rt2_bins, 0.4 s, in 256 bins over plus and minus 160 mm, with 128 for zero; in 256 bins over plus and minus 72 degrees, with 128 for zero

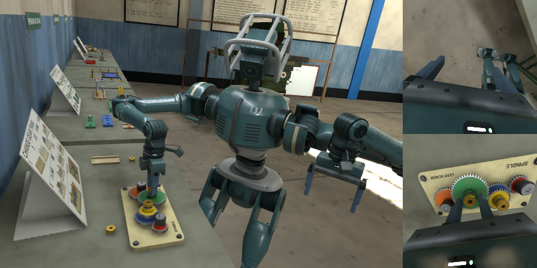R 410 -145 88, 0 0 -100, 52 86 0, 35. L 272 373 208, -1 0 -100, 0 -100 0, 110. Base. Camera 1051 427 607, -80 -50 -34, -56 82 10

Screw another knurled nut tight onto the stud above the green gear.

0 128 128 128 127 128 213 174 128 128 128 128 128 128 0 128 128 128
